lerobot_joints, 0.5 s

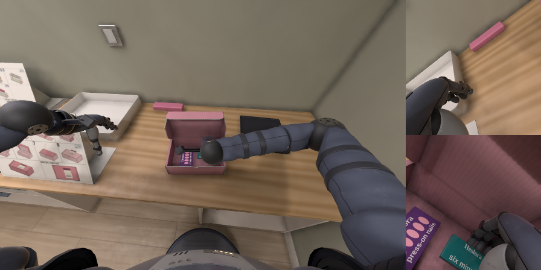R joints 77 22 -102 117 31 -89 102, 476 -15 853, 8 0 -100, 100 -3 8, 35, tips 15 19 124, 21 68 125, 4 69 125, -13 68 121, -27 65 109. L joints 47 88 -42 130 66 -67 45, 448 353 990, 0 0 -100, -100 0 0, 96, tips 15 12 123, 21 -106 124, 4 -106 125, -13 -107 121, -28 -105 102. Torso joints 666. Base. Head 0 49. Camera 129 1 1375, 66 0 -75, 0 -100 0
{"right_j1.pos": 77.5, "right_j2.pos": 22.5, "right_j3.pos": -101.6, "right_j4.pos": 116.8, "right_j5.pos": 31.1, "right_j6.pos": -88.7, "right_j7.pos": 102.2, "right_grip.pos": 36, "right_thumb_x.pos": 15.3, "right_thumb_y.pos": 18.6, "right_thumb_z.pos": 124.5, "right_index_x.pos": 21.4, "right_index_y.pos": 68.5, "right_index_z.pos": 125.2, "right_middle_x.pos": 4.0, "right_middle_y.pos": 68.6, "right_middle_z.pos": 124.9, "right_ring_x.pos": -12.6, "right_ring_y.pos": 67.5, "right_ring_z.pos": 121.5, "right_little_x.pos": -27.4, "right_little_y.pos": 64.5, "right_little_z.pos": 108.9, "left_j1.pos": 47.0, "left_j2.pos": 88.4, "left_j3.pos": -42.3, "left_j4.pos": 129.8, "left_j5.pos": 66.4, "left_j6.pos": -66.9, "left_j7.pos": 45.3, "left_grip.pos": 100, "left_thumb_x.pos": 15.1, "left_thumb_y.pos": 12.4, "left_thumb_z.pos": 122.9, "left_index_x.pos": 21.3, "left_index_y.pos": -106.2, "left_index_z.pos": 124.0, "left_middle_x.pos": 4.3, "left_middle_y.pos": -106.2, "left_middle_z.pos": 125.5, "left_ring_x.pos": -12.7, "left_ring_y.pos": -106.6, "left_ring_z.pos": 121.2, "left_little_x.pos": -27.8, "left_little_y.pos": -104.9, "left_little_z.pos": 101.9, "t1.pos": 665.9, "forward.pos": 0.0, "left.pos": 0.0, "turn_left.pos": 0.0, "pan.pos": -0.1, "tilt.pos": 48.6}

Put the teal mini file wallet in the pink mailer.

{"right_j1.pos": 73.9, "right_j2.pos": 22.7, "right_j3.pos": -102.0, "right_j4.pos": 111.3, "right_j5.pos": 31.9, "right_j6.pos": -83.1, "right_j7.pos": 99.4, "right_grip.pos": 21, "right_thumb_x.pos": 15.8, "right_thumb_y.pos": 37.7, "right_thumb_z.pos": 120.7, "right_index_x.pos": 21.0, "right_index_y.pos": 58.1, "right_index_z.pos": 122.5, "right_middle_x.pos": 4.1, "right_middle_y.pos": 63.0, "right_middle_z.pos": 123.1, "right_ring_x.pos": -12.5, "right_ring_y.pos": 65.4, "right_ring_z.pos": 121.0, "right_little_x.pos": -27.4, "right_little_y.pos": 64.5, "right_little_z.pos": 108.9, "left_j1.pos": 47.0, "left_j2.pos": 88.2, "left_j3.pos": -42.3, "left_j4.pos": 129.7, "left_j5.pos": 66.4, "left_j6.pos": -67.0, "left_j7.pos": 45.2, "left_grip.pos": 100, "left_thumb_x.pos": 14.9, "left_thumb_y.pos": 12.3, "left_thumb_z.pos": 122.9, "left_index_x.pos": 21.2, "left_index_y.pos": -106.7, "left_index_z.pos": 123.9, "left_middle_x.pos": 4.3, "left_middle_y.pos": -106.8, "left_middle_z.pos": 124.7, "left_ring_x.pos": -12.7, "left_ring_y.pos": -106.4, "left_ring_z.pos": 121.2, "left_little_x.pos": -27.8, "left_little_y.pos": -104.9, "left_little_z.pos": 102.0, "t1.pos": 665.9, "forward.pos": 0.0, "left.pos": 0.0, "turn_left.pos": 0.0, "pan.pos": -0.1, "tilt.pos": 48.6}
